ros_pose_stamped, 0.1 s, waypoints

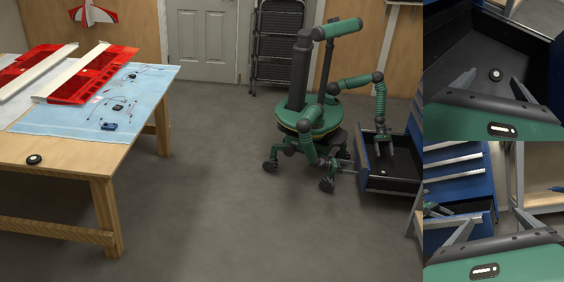R 405 -333 208, 92 39 -7, 39 -92 7, 110. L 542 58 129, 43 -58 -69, -80 -60 1, 92. Base. Camera 696 -2607 1805, -44 71 -55, 85 52 0
right_pose: {position: {x: 0.4048, y: -0.3331, z: 0.2076}, orientation: {x: -0.712, y: -0.171, z: -0.672, w: 0.111}}
right_gripper: {position: 0.1100}
left_pose: {position: {x: 0.5417, y: 0.0580, z: 0.1288}, orientation: {x: 0.823, y: -0.409, z: 0.350, w: 0.180}}
left_gripper: {position: 0.0920}
base: {forward: 0.0000, left: 0.0000, turn_left: 0.000}

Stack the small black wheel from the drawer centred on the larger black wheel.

right_pose: {position: {x: 0.4043, y: -0.3328, z: 0.2084}, orientation: {x: -0.711, y: -0.172, z: -0.673, w: 0.111}}
left_pose: {position: {x: 0.5504, y: 0.0106, z: 0.0804}, orientation: {x: 0.864, y: -0.404, z: 0.271, w: 0.127}}
